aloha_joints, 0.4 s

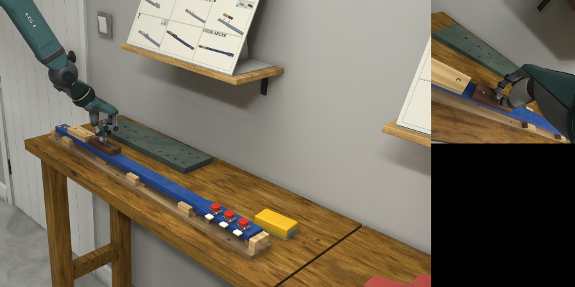R joints -79 31 120 -8 3, 144 516 960, -3 0 -100, 23 97 -1, 0, tips 4 38 124, 26 55 125, 7 45 69. Torso joints 709. Base. Camera 1329 -258 1547, -63 67 -39, 71 70 5
[-1.378, 0.547, 2.098, -0.142, 0.047, 0.00, 0.004, 0.038, 0.124, 0.026, 0.055, 0.125, 0.007, 0.045, 0.069, 0.709, 0.000, 0.000, 0.000]

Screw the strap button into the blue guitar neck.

[-1.378, 0.547, 2.097, -0.142, 0.047, 0.00, 0.015, 0.045, 0.122, 0.020, 0.049, 0.121, 0.007, 0.045, 0.069, 0.709, 0.000, 0.000, 0.000]
